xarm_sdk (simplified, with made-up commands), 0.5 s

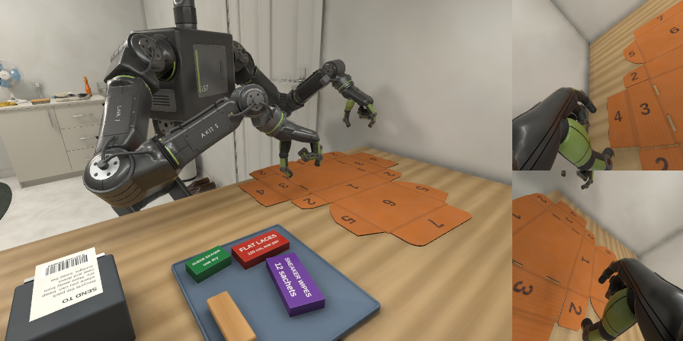R 429 -116 93, 18 8 -98, 66 72 18, 42, tips 15 7 120, 15 86 120, 6 43 75, -10 40 66, -21 39 60. L 505 304 117, 9 0 -100, -96 26 -8, 42, tips 15 -7 120, 15 -86 119, 6 -44 75, -9 -40 67, -21 -39 60. Base. Camera 610 -737 349, -42 83 -38, 90 44 -3
right.set_servo_cartesian([429.4, -116.0, 92.8, 169.4, 4.3, 136.7])
right.set_gripper_position(373)
right.move_thumb(15.4, 7.4, 120.3)
right.move_index(15.0, 85.8, 119.8)
right.move_middle(6.2, 43.3, 74.7)
right.move_ring(-10.2, 40.2, 66.4)
right.move_little(-21.1, 38.6, 59.8)
left.set_servo_cartesian([504.6, 303.9, 117.0, -175.2, 1.3, -105.0])
left.set_gripper_position(376)
left.move_thumb(15.4, -7.3, 120.4)
left.move_index(14.8, -85.7, 118.9)
left.move_middle(5.8, -43.8, 74.7)
left.move_ring(-9.5, -40.4, 66.5)
left.move_little(-21.1, -38.7, 60.0)
base.move(0.0, 0.0, 0.0)

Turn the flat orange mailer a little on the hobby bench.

right.set_servo_cartesian([425.3, -119.4, 34.6, 169.3, 4.4, 136.7])
right.set_gripper_position(354)
right.move_thumb(15.5, 9.5, 118.2)
right.move_index(15.1, 82.7, 119.4)
right.move_middle(6.2, 43.3, 73.7)
right.move_ring(-9.7, 40.2, 66.1)
right.move_little(-20.9, 39.1, 59.3)
left.set_servo_cartesian([509.4, 292.7, 45.8, -170.7, 3.6, -117.7])
left.set_gripper_position(375)
left.move_thumb(14.9, -7.9, 118.0)
left.move_index(15.0, -85.6, 118.1)
left.move_middle(5.8, -43.8, 73.8)
left.move_ring(-9.5, -40.5, 66.0)
left.move_little(-21.1, -38.8, 59.0)
